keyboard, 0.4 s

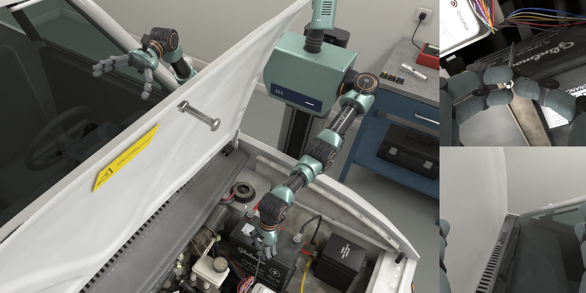R -235 585 854, -39 7 -92, -90 -26 36, 126, tips 0 -75 146, 12 74 147, -12 74 147. L 195 1150 697, -4 100 -6, -52 3 85, 0, tips 0 9 129, 12 -8 131, -12 -6 130. Camera 2059, 3 69 73, 100 -5 0

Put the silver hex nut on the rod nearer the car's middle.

L> d2 w1 k2 e47 l2 index 0 1 -1
